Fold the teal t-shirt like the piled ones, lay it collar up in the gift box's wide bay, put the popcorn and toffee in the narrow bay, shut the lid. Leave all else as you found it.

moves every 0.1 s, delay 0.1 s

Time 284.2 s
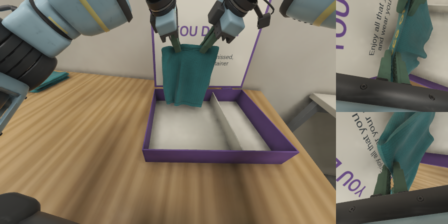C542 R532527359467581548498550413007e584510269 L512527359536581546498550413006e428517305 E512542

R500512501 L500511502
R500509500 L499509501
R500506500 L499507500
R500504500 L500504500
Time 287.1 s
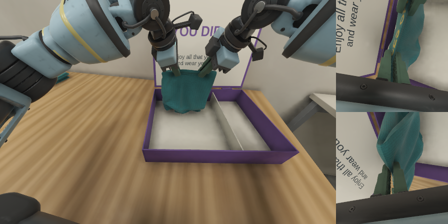C542 R532545347468583545497547412007e598516265 L511544348535583543497547412006e421526306 E512542

R500511484497500500500 L499510484497500500500
R500511484497500500500 L500511484497500500500
R501511485497500500500e507498495 L500511484497500500500
R500511485496500500500e507500495 L499512485497501501500
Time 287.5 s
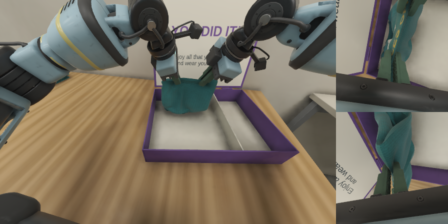C542 R531550340467585541497543410007e602517263 L511549340535585539497543410006e419528306 E512542

R500511485496500500500e506503497 L499512485497501501500
R500513485496500500500e506503497 L500513486496500500500
R500513485496500500500 L500513486496500500500
R500513486497500500500 L499513486496500500500
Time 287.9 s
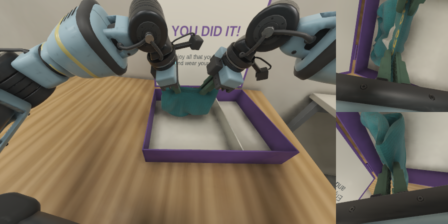C542 R531555333467587537497538407007e605518261 L511554334535587535497538408006e417530306 E512542

R500514486496500500500 L499513486496500500500e498503500
R500514486496500500500 L500513486496500500500e498503500
R500514486496500500500 L500513486496500500500e498504500
R501513487496500500500 L500513486496500500500
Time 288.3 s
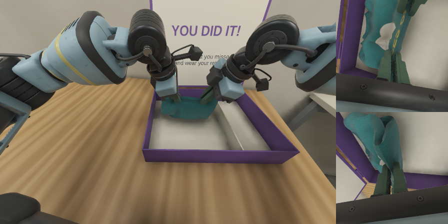C542 R531561327467589532497533406007e607520260 L511560328535589530497533406006e416532306 E512542

R500513487496500500500 L499514486497500500500
R500514486496500500500 L499514487497500501500
R500513486496500500500 L500513487496500501500
R501513487496500500500 L500513486496500500500
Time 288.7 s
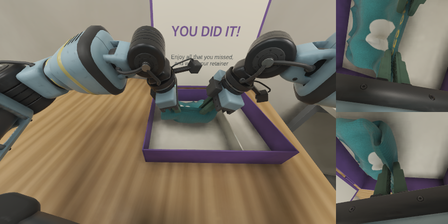C542 R531567321467590527496527404007e609523259 L510566322534590525497528404006e416535307 E512542

R500514487496500499500 L500514486496500500500
R500514486496500499500 L499514487496500500500
R500514486497500500500 L499514486496501500500
R500514487497500500500 L500513486496501500500
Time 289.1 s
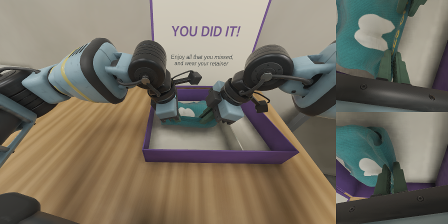C542 R531573315467592522496522402007e611525258 L510572316535592520497522403006e415539307 E512542

R501514487496500500500 L500513487496500500500
R501512487496499500500 L500513488496500500500
R500511488496499500500 L500511489497500500500
R500510491497500500500 L499510490497500500500
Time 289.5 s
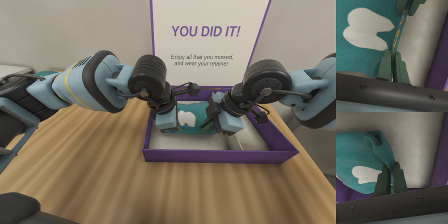C542 R530579310466593517497517401007e612527258 L510578310535593515497517401006e415542307 E512542

R500508492498500500500 L499508492497500500500
R500507493498500500500 L499506494
R500505495 L500505495499500501500
R501503497499500500500 L500504497499500501500
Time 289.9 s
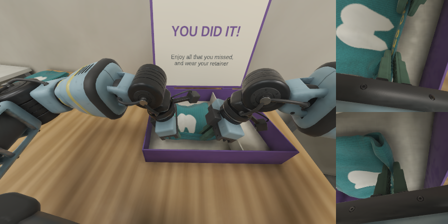C542 R530582306466593514497513401007e613529257 L510581307535593512497514401006e414544307 E512542

R501502498 L500502498499500500500
hold
L499500499
R500500500
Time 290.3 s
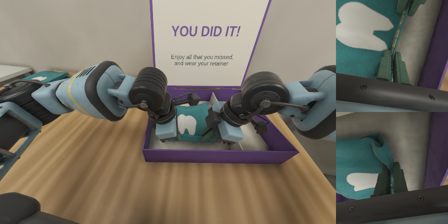C542 R530583306466593513497513401007e613529257 L510582306534593511497513401006e414544307 E512542

hold
hold
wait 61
R500501499497500499509 L501501499497500500510
R500502497495500499521 L501502498495500500522
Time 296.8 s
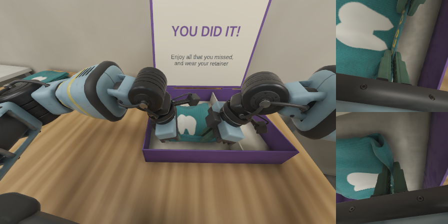C542 R530583306466593513497512401007e613529258 L510582306534593511497513401006e414544307 E512542

R500501496495500500500 L501501497495500500500
R500499496497500500525 L501499496497500500505
R500496495498500500500 L500495495498500500500
R500491495498500500527 L500491495498500500500
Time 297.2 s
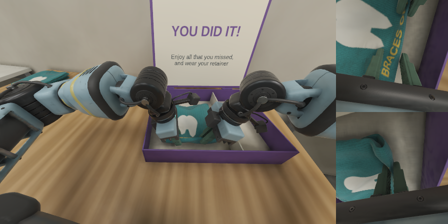C542 R530583304467594507497507400010e613529258 L510582305534594505497506400032e415545307 E512542

R500485496498500500500 L500485496498500500500
R500481496498500500505e498488498 L500481496498500500504e500486500
R500477498498500500500 L500477498498500500500e501484500
R500475501 L500475501e501486500
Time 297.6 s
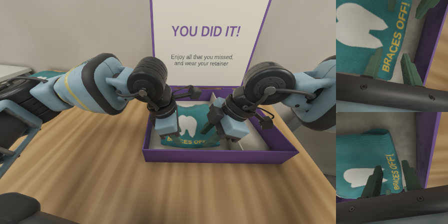C542 R530577302466594505497504400036e612526257 L510577303534594502497504400036e415541307 E512542

R501483502500499499500 L499482502500498500500e502492500
R503491502502497498500 L497491503499496501500e500496500
R507491503503494497500 L493492504498494502500e497494499
R511487506505492496500 L490488506498491502503
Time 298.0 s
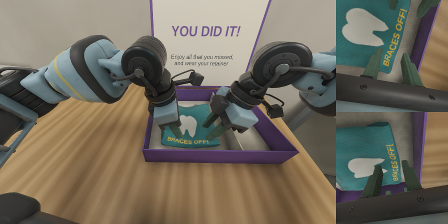C542 R531569303468595504500505400036e611521257 L509568304533594502501502400036e415536307 E512542

R514484509506490495500 L488485509498488502500
R515485511506489494503 L486485512497487503500
R515485513507489493500 L486485514497486504500
R515485515507488493500 L487487515497486504500
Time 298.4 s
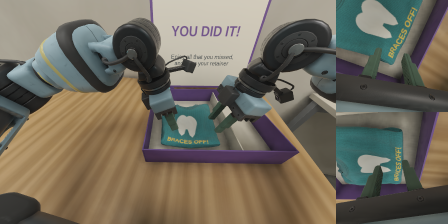C542 R538562307475596508516513402039e611518256 L504562308529596504519498402039e413532306 E512542

R514486516507488493500 L488488515497487504500
R514489517507488493500 L489489517497487503503
R514490519506488494500 L490490519499486502500
R513490521505487495503 L490491521500485501500
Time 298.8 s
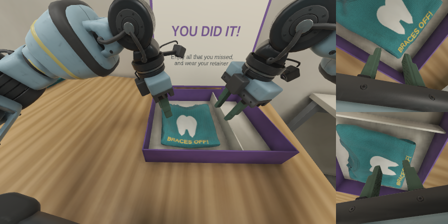C542 R544557314483598514536520409039e609516257 L499557316523597505539496408042e413528305 E512542

R512491523505487495500 L491491524501486500500
R512492526505487494504 L491492527501486500500
R512493529505487494500 L491494529501485500500
R511494530505487494500 L492494530501485500503
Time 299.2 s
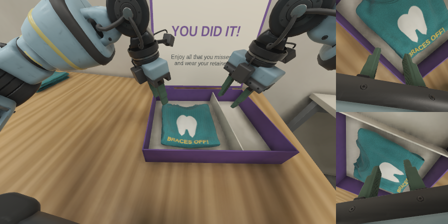C542 R550553325488598518555522419043e605516260 L495553327521597511558497419042e412526304 E512542

R510495529505488495500 L493495528501487500500
R508496526504490496500 L495496524501490500500
R505497519503493497500 L496498518501493500500
R503499511502496498500 L497499512501495500500
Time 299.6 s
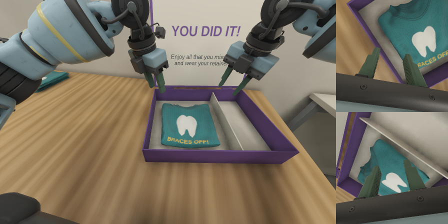C542 R554551336491597522569522431043e600516263 L492551338519597515572497430045e414525305 E512542

R502500505501498499500
hold
L501500500
hold
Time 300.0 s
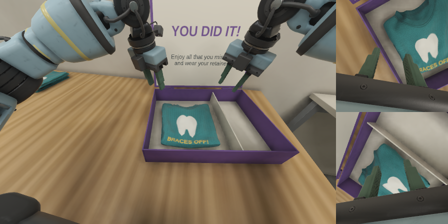C542 R555551338492597523571522433043e600516264 L492551340518597517574498433045e414525305 E512542

E501500
E516502
E544505
E579509
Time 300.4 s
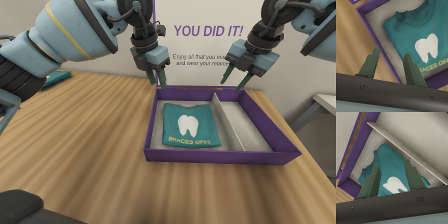C542 R561551335493597523567522429043e602516258 L499551341519597516570498428045e419525310 E516542

E610512
E630514
E636514
E628513
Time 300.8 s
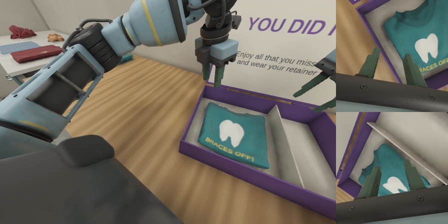C545 R606549291505597524523522405043e603515204 L554550327524597504525498403045e469524339 E545546

E606511
E574508
hold
hold
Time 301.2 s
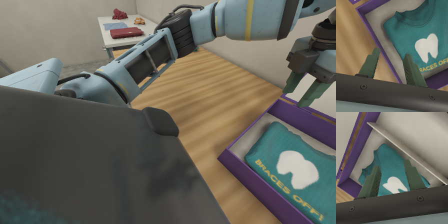C547 R621549247514597520486522403043e586514168 L587549300524597495487498401045e512523343 E567548

hold
hold
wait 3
E492501
E470505
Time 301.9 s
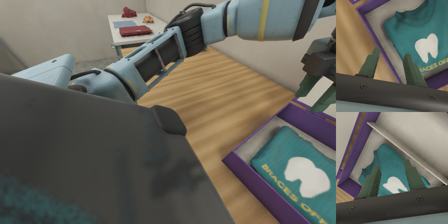C548 R621549245514597520484522404043e585514166 L588549298524597494486498401045e515523343 E568548

E438511
E405517
E379521
E364523
